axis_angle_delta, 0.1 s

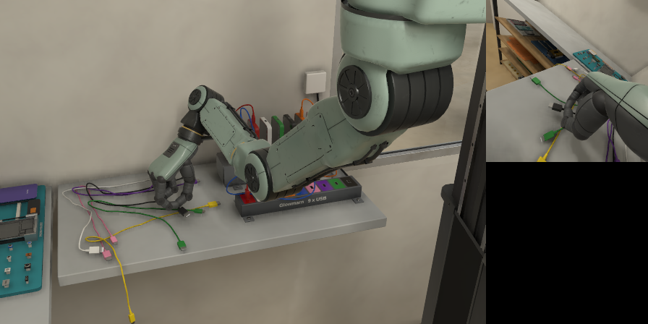R 423 -477 878, -6 10 -99, 83 56 0, 0, tips 21 50 129, 25 62 130, 8 54 76, -14 52 67. Camera 285 672 1612, -2 -88 -47, -100 2 -1

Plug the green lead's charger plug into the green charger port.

position: -0.3 0.8 -1.6; rotation: 0.03 0.06 1.00 0.4; thumb: 0.7 2.9 -2.2; index: 0.7 -2.5 -2.1; middle: 0.0 0.0 0.0; ring: 0.0 0.0 0.0
